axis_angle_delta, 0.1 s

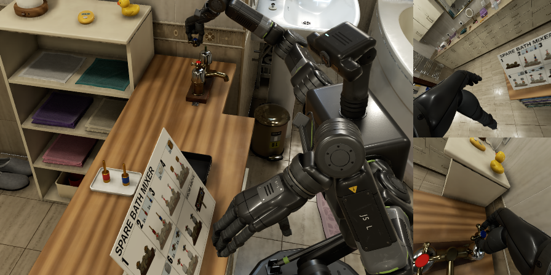R 339 -734 981, -1 0 -100, 65 -76 -1, 7, tips 15 31 124, 16 60 125, 7 44 64, -10 42 57, -22 41 52. L 406 392 1215, 0 0 -100, -100 0 0, 96, tips 15 12 123, 21 -106 124, 4 -106 125, -13 -107 122, -28 -104 102. Base. Camera 579 870 1838, -14 -76 -64, -99 16 2

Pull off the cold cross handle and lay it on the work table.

right position: 2.4 0.8 -2.0; rotation: -0.03 -0.04 1.00 9.0; gripper: 0.0; thumb: 0.1 1.2 -0.3; index: 0.2 -1.2 -0.4; middle: 0.0 0.1 -0.1; ring: -0.1 0.1 -0.1; little: 0.0 0.0 0.0
left position: 0.0 0.0 0.0
base: 0.0 0.0 0.0
